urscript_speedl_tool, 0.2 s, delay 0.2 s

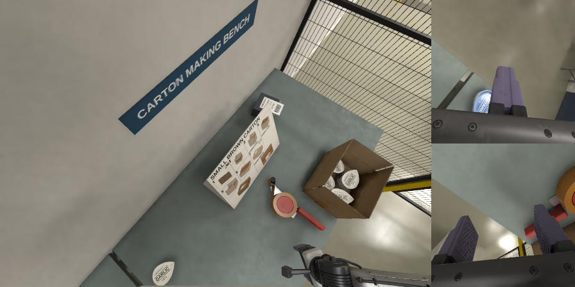R 312 731 -156, 0 100 1, -26 -1 96, 75. L 82 668 -577, 58 68 -45, -14 -46 -88, 0. Base. Head 0 69. Camera 1765, 0 93 36, 100 0 0

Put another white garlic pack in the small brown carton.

speedl(in_tool([0.243, -0.109, 0.069, -0.02, -0.02, -0.29]), a=5) # right
rq_move(53) # right
speedl(in_tool([0.000, 0.000, 0.000, 0.00, 0.00, 0.00]), a=5) # left
rq_move(254) # left
set_base([0.000, 0.000, 0.00])
set_head([0.00, 0.00])
